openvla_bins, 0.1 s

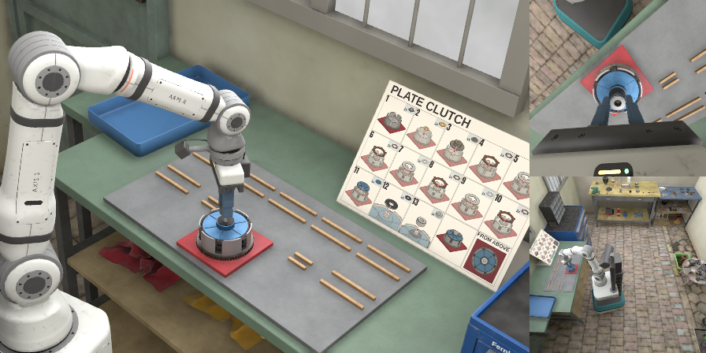R -80 62 1716, -5 81 58, -24 -58 78, 28. Base. Camera 1176, 5 -81 -59

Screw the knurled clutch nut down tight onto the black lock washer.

127 130 130 128 128 128 0 128 128 128
